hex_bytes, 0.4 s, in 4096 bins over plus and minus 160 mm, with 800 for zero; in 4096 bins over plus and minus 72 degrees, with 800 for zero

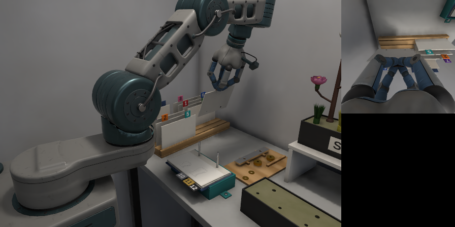R 172 257 921, -21 94 29, -97 -24 9, 3, tips 0 -10 157, 11 0 156, 0 11 157, -11 0 157. Base. Camera 471, -1 37 93, 100 2 0

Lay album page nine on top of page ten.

8B17F96B77C974A8D0FFF800800800800800800800800800800800800800800800
